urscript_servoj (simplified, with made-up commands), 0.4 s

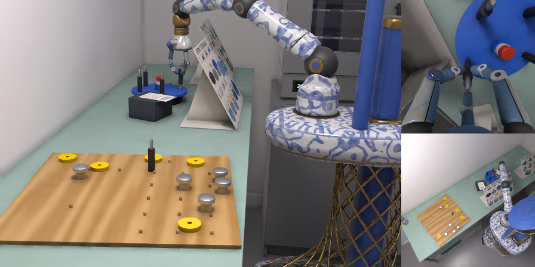R joints 24 53 -17 51 14 78 13, 585 -314 131, 1 0 -100, 64 -77 0, 13, tips 0 -15 146, 12 7 146, -13 7 146. Torso joints 583. Base. Camera 260 1670 530, 11 -94 -32, -99 -13 2
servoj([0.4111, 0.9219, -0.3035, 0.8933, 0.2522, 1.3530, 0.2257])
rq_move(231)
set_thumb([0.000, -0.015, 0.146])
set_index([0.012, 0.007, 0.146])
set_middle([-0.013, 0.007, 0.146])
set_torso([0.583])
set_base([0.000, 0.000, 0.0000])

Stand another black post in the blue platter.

servoj([0.4055, 0.9207, -0.3029, 0.9116, 0.2523, 1.3358, 0.2269])
rq_move(255)
set_thumb([0.000, -0.004, 0.140])
set_index([-0.004, -0.002, 0.136])
set_middle([0.001, -0.001, 0.138])
set_base([0.000, 0.000, 0.0001])
